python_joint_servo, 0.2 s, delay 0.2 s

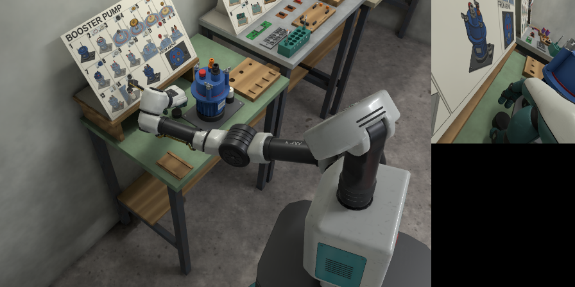R joints 70 0 27 -47 -87 106, 693 -366 827, 19 -18 -96, -18 -97 15, 43, tips 15 18 124, 23 76 125, 6 77 125, -10 41 66, -21 39 59. Torso joints 232. Base. Camera 96 511 1898, 27 -57 -77, -90 -43 0
arm.servo_j([1.219, 0.003, 0.478, -0.822, -1.510, 1.844])
arm.gripper.move(0.043)
arm.move_thumb(0.015, 0.018, 0.124)
arm.move_index(0.023, 0.076, 0.125)
arm.move_middle(0.006, 0.077, 0.125)
arm.move_ring(-0.010, 0.041, 0.066)
arm.move_little(-0.021, 0.039, 0.059)
torso.move(0.232)
base.move(0.000, 0.000, 0.000)

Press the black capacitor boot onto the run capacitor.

arm.servo_j([1.218, 0.005, 0.460, -0.811, -1.491, 1.873])
arm.gripper.move(0.048)
arm.move_thumb(0.015, 0.015, 0.124)
arm.move_index(0.024, 0.079, 0.125)
arm.move_middle(0.006, 0.078, 0.126)
arm.move_little(-0.021, 0.039, 0.060)
